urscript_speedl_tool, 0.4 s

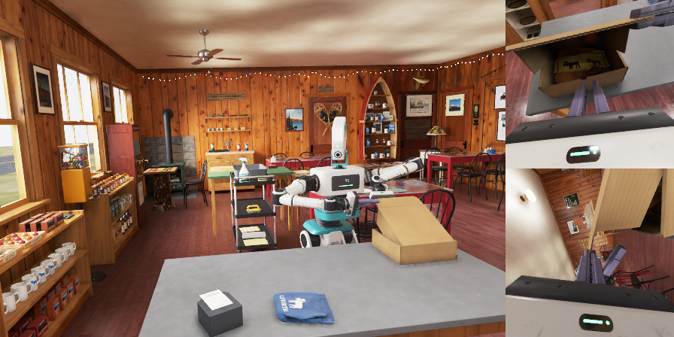R 649 438 1743, 99 0 13, -5 92 39, 2. L 745 540 1802, 2 64 -77, -100 0 -2, 16. Base. Camera 672, 0 13 99, 100 4 0

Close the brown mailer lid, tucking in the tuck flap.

speedl(in_tool([0.005, 0.026, 0.001, 0.00, 0.02, -0.49]), a=5) # right
rq_move(248) # right
speedl(in_tool([0.000, 0.000, 0.000, 0.00, 0.00, 0.00]), a=5) # left
rq_move(224) # left
set_base([0.000, 0.000, 0.000])
